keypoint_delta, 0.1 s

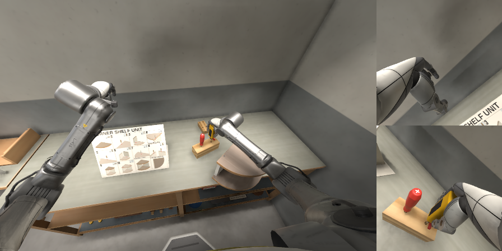R 159 642 576, -3 100 3, -47 -4 88, 35, tips 14 23 134, 25 74 135, 8 75 135, -12 69 131. L -352 346 507, -20 90 40, 6 41 -91, 42, tips 12 -11 131, 16 -91 132, 7 -47 80, -11 -44 71. Base. Head -9 45. Camera 812, 0 70 71, 100 0 0

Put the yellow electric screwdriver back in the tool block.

R501518502493499514507500487t506550478i497471489m499484494r501493498 L501500503501502495500498503t500500500i499500500m500499500r500500500 B500500500
